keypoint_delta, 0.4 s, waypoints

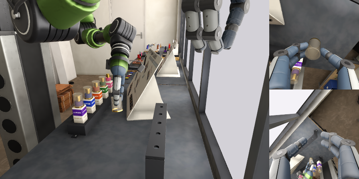R 114 16 258, 0 100 1, -77 0 -64, 33, tips 0 -26 145, 12 25 147, -12 25 146. L -66 227 580, -11 99 -5, 2 -5 -100, 27, tips 0 21 144, 12 -22 146, -12 -23 146. Base. Camera 377, -1 32 95, 100 2 0

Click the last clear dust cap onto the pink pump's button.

R500500500504500502497500497t500500500i500501500m500500500 L556417653522492479503499445t500481492i500517494m500517494 B500500500
